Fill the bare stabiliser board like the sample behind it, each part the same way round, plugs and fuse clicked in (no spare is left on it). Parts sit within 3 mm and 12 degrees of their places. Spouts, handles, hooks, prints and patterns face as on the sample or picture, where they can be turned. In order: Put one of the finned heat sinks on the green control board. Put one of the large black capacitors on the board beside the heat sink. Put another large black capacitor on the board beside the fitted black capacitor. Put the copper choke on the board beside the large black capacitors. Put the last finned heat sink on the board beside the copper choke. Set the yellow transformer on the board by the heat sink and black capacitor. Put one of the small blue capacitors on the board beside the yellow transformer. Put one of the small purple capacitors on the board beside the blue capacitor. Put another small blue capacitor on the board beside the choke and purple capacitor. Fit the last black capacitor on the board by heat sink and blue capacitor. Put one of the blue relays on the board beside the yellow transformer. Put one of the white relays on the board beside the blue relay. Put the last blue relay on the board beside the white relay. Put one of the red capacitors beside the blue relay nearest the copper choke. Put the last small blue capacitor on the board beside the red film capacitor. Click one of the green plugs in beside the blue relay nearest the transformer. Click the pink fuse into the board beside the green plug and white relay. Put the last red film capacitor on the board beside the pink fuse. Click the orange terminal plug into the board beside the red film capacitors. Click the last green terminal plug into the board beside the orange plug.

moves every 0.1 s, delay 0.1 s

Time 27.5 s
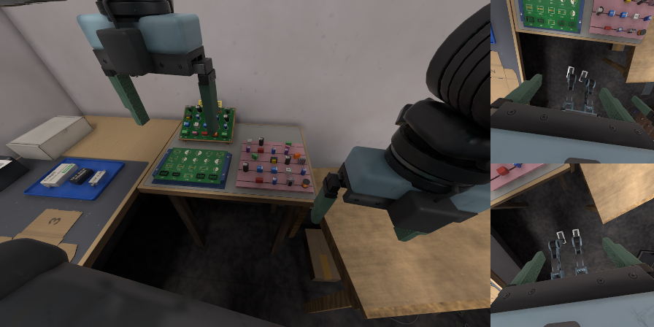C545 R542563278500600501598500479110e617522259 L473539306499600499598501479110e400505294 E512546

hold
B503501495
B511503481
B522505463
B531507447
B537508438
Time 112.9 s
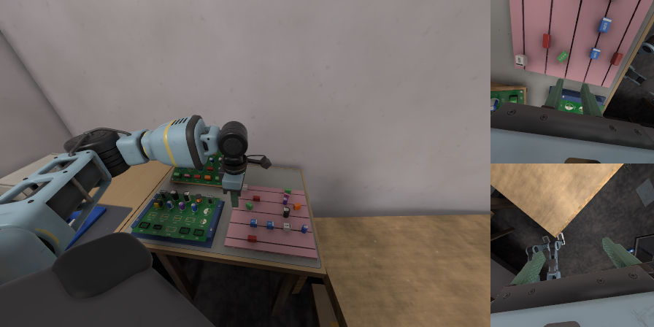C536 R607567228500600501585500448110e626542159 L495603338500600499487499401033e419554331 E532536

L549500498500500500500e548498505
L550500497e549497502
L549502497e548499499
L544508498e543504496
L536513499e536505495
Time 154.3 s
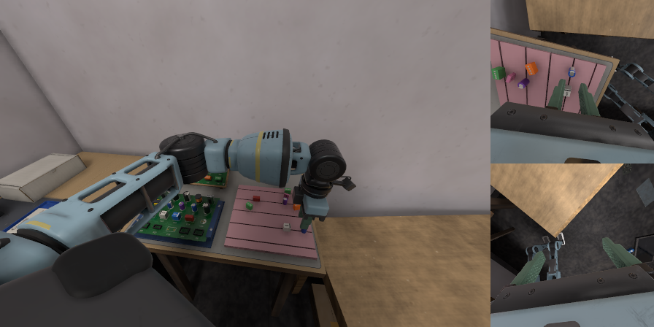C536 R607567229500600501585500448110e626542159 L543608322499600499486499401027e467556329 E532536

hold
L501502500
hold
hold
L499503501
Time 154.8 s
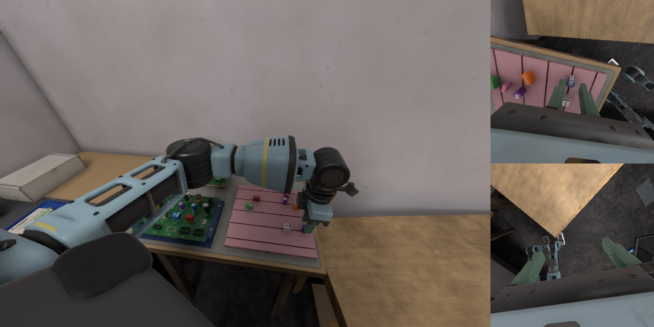C536 R607567228500600501585500448110e626542159 L545612322500600500486500401027e469558329 E532536

L499506502
L500509502
L500510501
L500510500
L500508500
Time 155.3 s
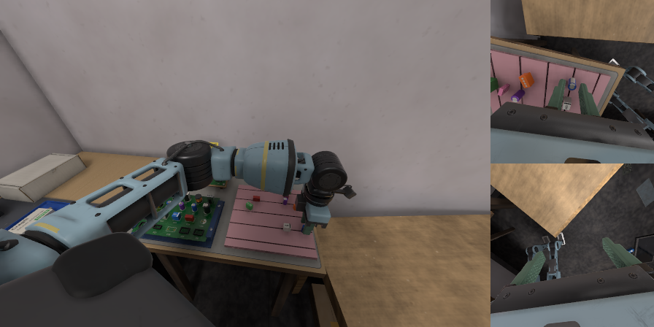C536 R607567228500600501585500448110e626542159 L545615322500600500486499401027e469560328 E532536

hold
L500502500
L500501500500500500481
hold
hold
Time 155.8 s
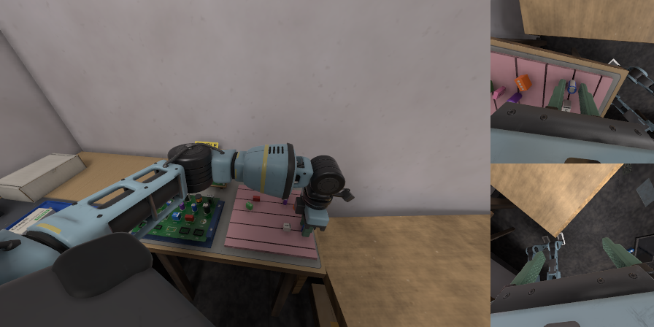C536 R607567228500600501585500448110e626542159 L545617322500600500486499401020e469561328 E532536

hold
hold
hold
L500489500
L499477500
L495467501
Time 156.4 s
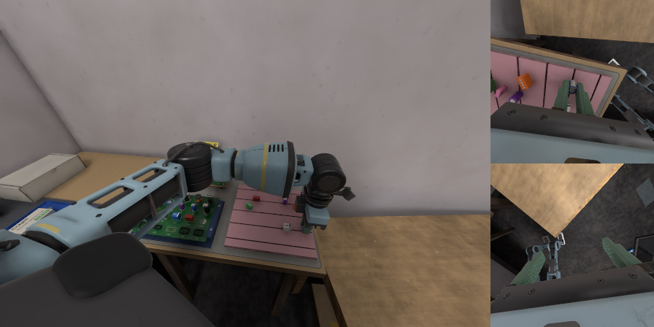C536 R607567228500600501585500448110e626542159 L545614322500600500486500401014e469560328 E532536

L487464501
L474472502e475484509
L461484503
L451494504
L447498505
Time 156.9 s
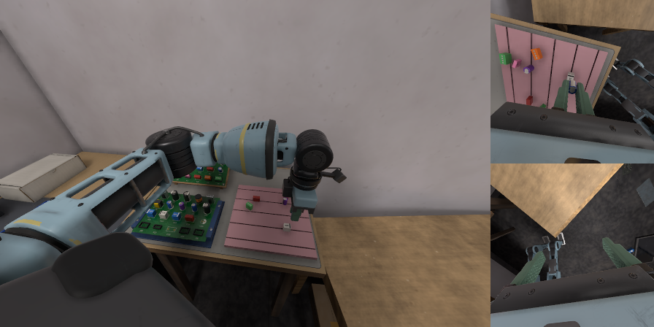C536 R607567229500600501585501448110e626542159 L532601323500600500486500401014e458553332 E532536

L446501505
L446501504e445499501
L446500504e445497497
L446499504e445498493
L446500504e445498489
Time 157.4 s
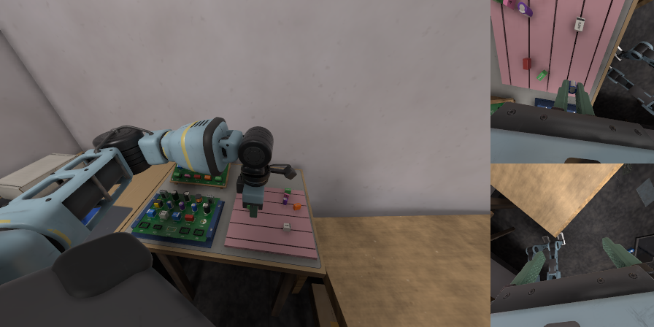C536 R607567229500600501585501448110e626542159 L503601325500600499486499401014e430553334 E532536

L446501504
L446500505
L447500505
L454501504
L464503502
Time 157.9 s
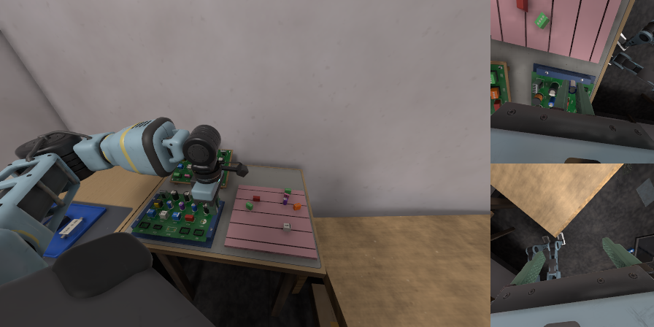C536 R607567229500600501585500448110e626542159 L474601327500600499486499401014e401552324 E532536

L479511501
L491519501
L497522501
L499519501
L500511500
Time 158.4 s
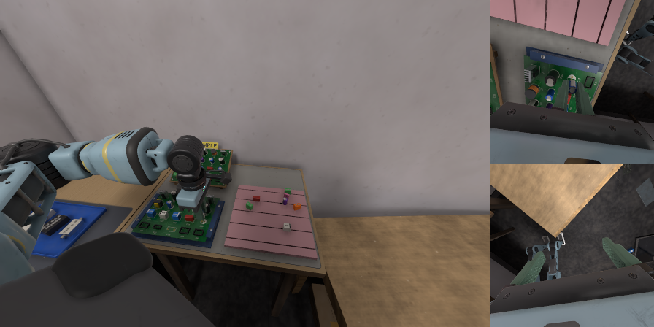C536 R607567229500600501585500448110e626542159 L466609328500600499486499401014e390554318 E532536

hold
hold
hold
L500501501
L500502501
L500503501
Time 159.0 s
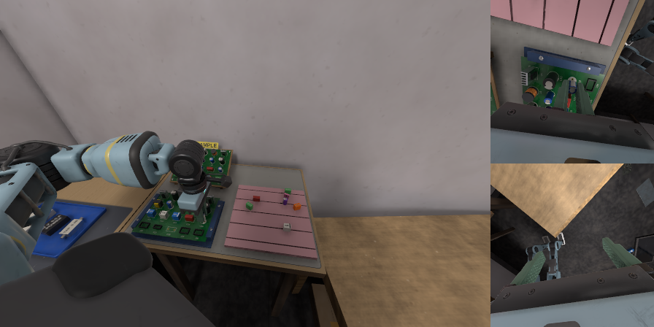C536 R607567229500600501585500448110e626542159 L466611328500600499486499401014e390555318 E532536

L500504500
L500505500
L500505500
L500504500
L500504500
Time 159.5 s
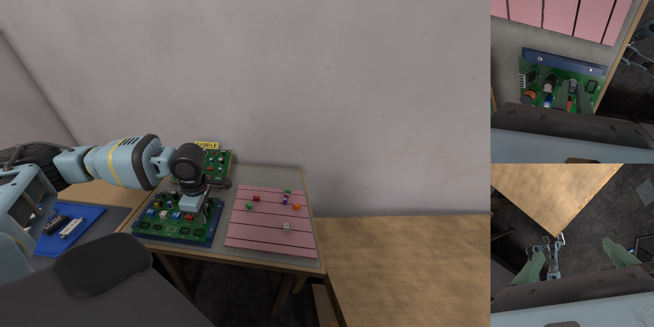C536 R607567229500600501585500448110e626542159 L466613328500600499486499401014e391555318 E532536

L500503500
hold
hold
L500501500500500500510
L500501500500500500508
hold
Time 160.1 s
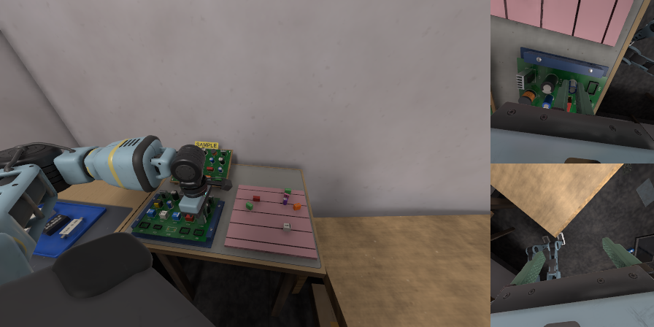C536 R607567229500600501585500448110e626542159 L466614328500600499486499401015e391556318 E532536

hold
L500494500
L500484500
L503476501500501500500e501491502
L507474503500504500500e508489506
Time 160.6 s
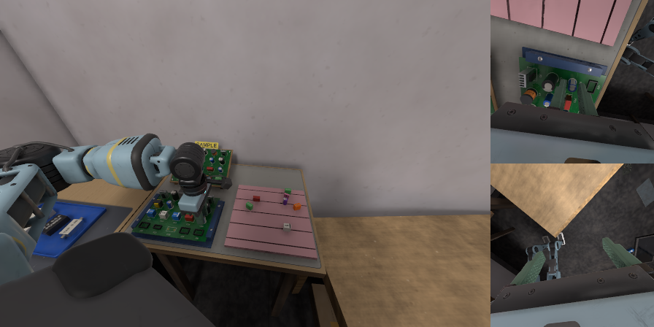C536 R607567229500600501585500448110e626542159 L466610328500600499486499401022e391554318 E532536

L515480507500507500500e516494511
L524491511500511500500
L530498514500514500500
L532501515500515500500
L534500515501516500500
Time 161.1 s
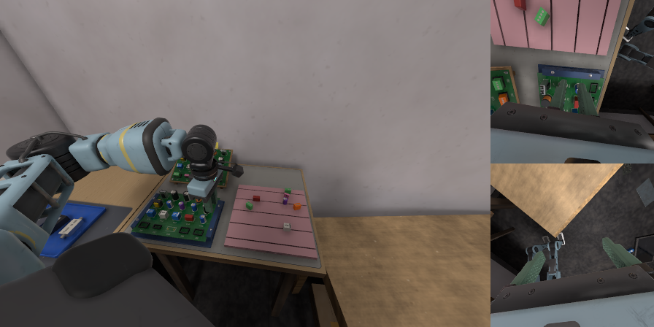C536 R607567228500600501585500448110e626542159 L476603332500600499471499404022e400552324 E532536

L534500515501516500500
L533500515500516500500
L533501515500516500500
L531506514501515500500
L527513512501513500500
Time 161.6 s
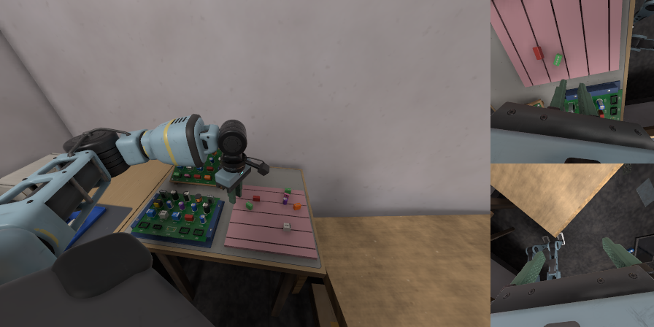C536 R607567228500600501585500448110e626542159 L494603341499600499444499417022e418554331 E532536

L520518509500510500500e520504503
L512517506500505499500
L506512503501502499500
hold
L500501500
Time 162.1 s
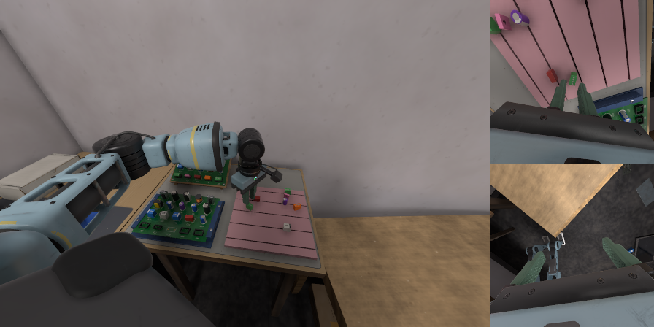C536 R607568229500600501585500448110e626542159 L503611345499600500432499427022e428557333 E532536

L500500500500500500500
hold
L500502499
L500505498500498500500
L500509498
L500511499
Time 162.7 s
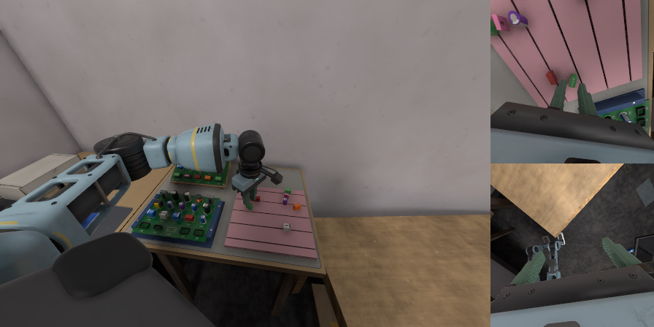C536 R607568229500600501585500448110e626542159 L503613345499600500433500426022e428558333 E532536

L500511500
L500509500
L500506500
L500503500
hold
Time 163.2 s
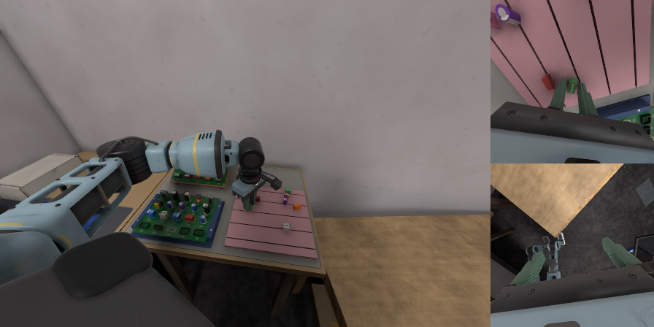C536 R607568229500600501585500448110e626542159 L503617345500600500433499426022e428560333 E532536

hold
L500500500500500500484
hold
hold
hold
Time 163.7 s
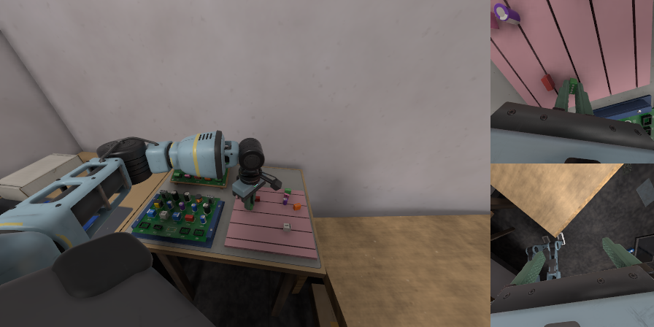C536 R607568229500600501585500448110e626542159 L503618345500600500433500426012e428560333 E532536

hold
hold
L499489500
L497477499500499500500
L490467497500498500500
L480466495499496500500
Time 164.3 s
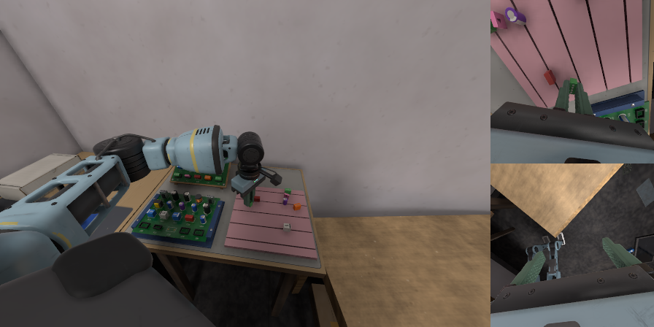C536 R607568229500600501585500448110e626542159 L502611344500600500434500425012e427558333 E532536

L468475493500493500500
L459489491500491500500e460491490
L454497489499491500500
L453499489499490500500
L453500489500490501500
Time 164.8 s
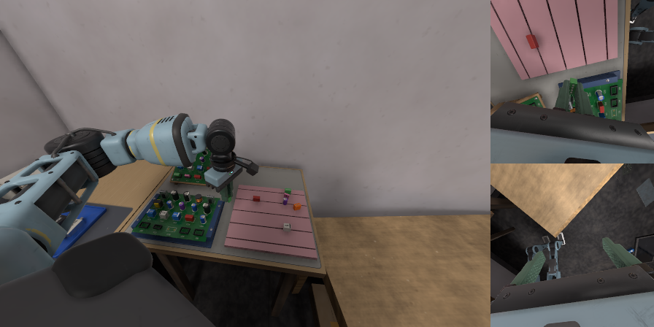C536 R607567229500600501585500448110e626542159 L483602339500600500445500417012e410553328 E532536

L453501489500490501500
L453500489500490500500
L453500489500490500500
L453500488499491501500
L453500489499491501500
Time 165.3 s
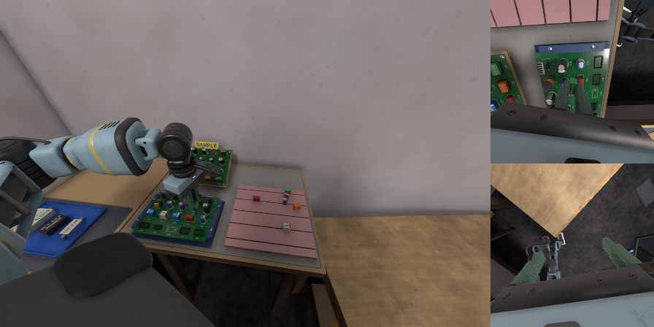C536 R607567229500600501585500448110e626542159 L458603333500600500461500408012e386551314 E532536

L452500489500490500500
L453500489500490500500
L452499488500490501500
L454499489500491501500e475493455
L461500491500492500500e481496460
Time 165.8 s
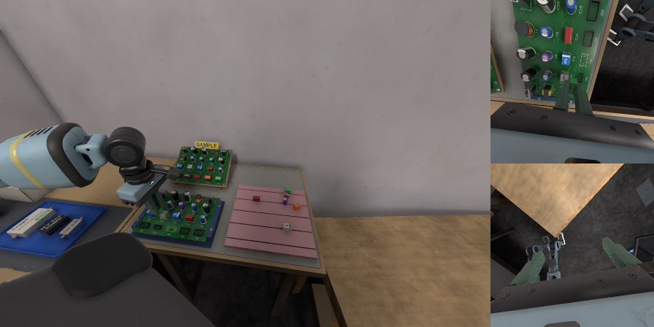C536 R607567229500600501585500448110e626542159 L433602327500600499479499402012e367547292 E532536

L469503493500494500500e487497468
L481509495500496501500e493499482
L492516498e498499494
L498518500e500498500
L499517500e500500501
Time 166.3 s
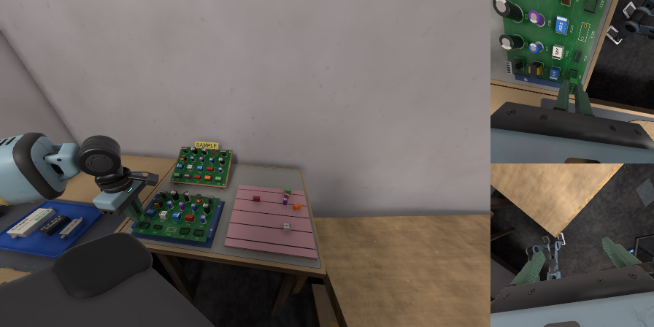C536 R607567228500600501585500448110e626542159 L421607324499600499487499401012e361544278 E532536

R500499500500500500500 L500508501
hold
hold
hold
L502501499
L504503499
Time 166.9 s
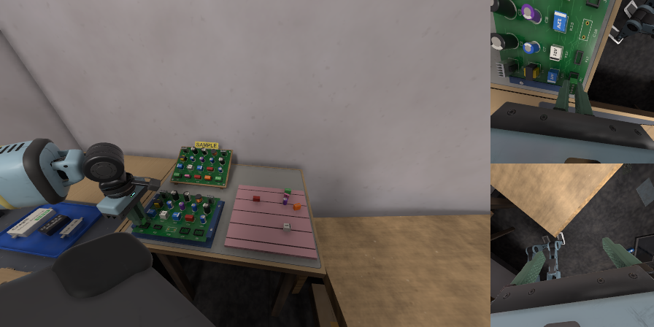C536 R607568229500600501585500448110e626542159 L421611324499600499487499401012e361545278 E532536

L503505499
L501505500
L500505500
L500505500
L500505500
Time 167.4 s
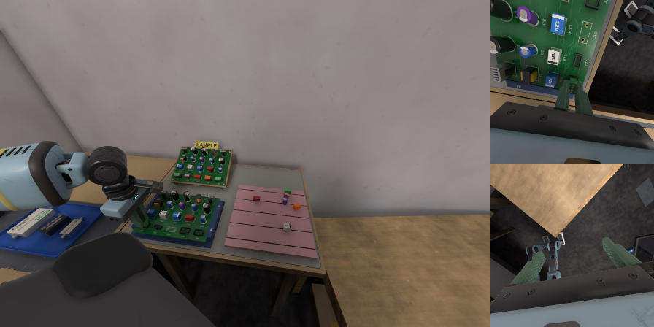C536 R607568229500600501585500448110e626542159 L422613324499600499487499401012e362545280 E532536

L500506500
L500508500
L500508500
hold
L500505500
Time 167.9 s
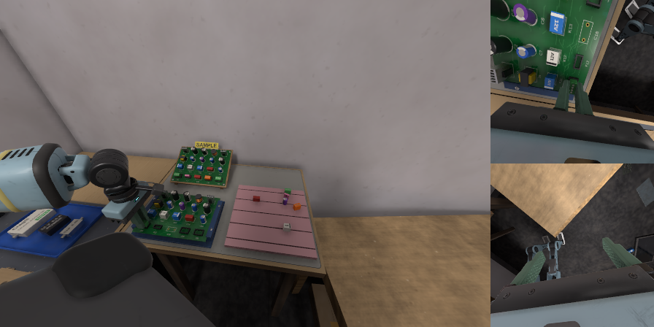C536 R607568229500600501585500448110e626542159 L422614324499600499487499401012e362545280 E532536

hold
hold
L500502500
L500499500
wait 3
L500499500500500500510
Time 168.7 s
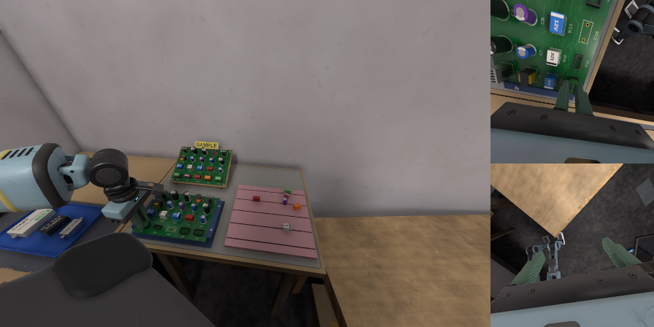C536 R607567229500600501585500448110e626542159 L422614324499600499487499401012e362545280 E532536

L500499500500500500507
hold
hold
L500494500
L501485500
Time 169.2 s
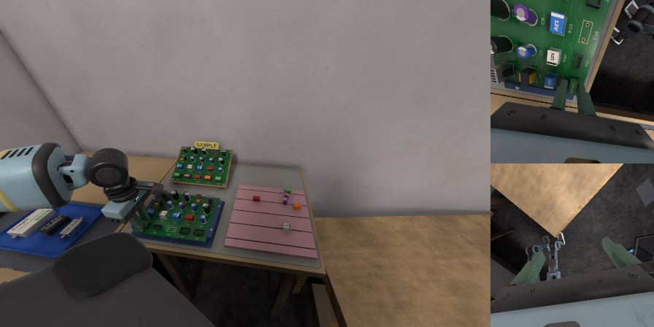C536 R607567229500600501585500448110e626542159 L422614324499600499487499401019e362545280 E532536

L505478501500499500500
L511476503500497499500
L522481506500493499511
L535491510500490500500
L544499512500488500500
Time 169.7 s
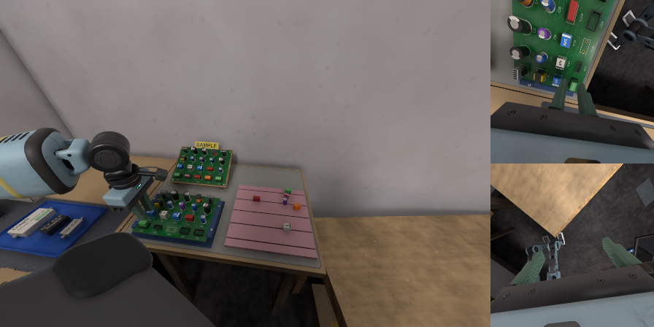C536 R607567229500600501585500448110e626542159 L431604326500600499496499400030e365546288 E532536

L548501513500487500500
L550501514500486500500
L550500514500485499500
L549500513500485499500
L549500513500486499500e541504536
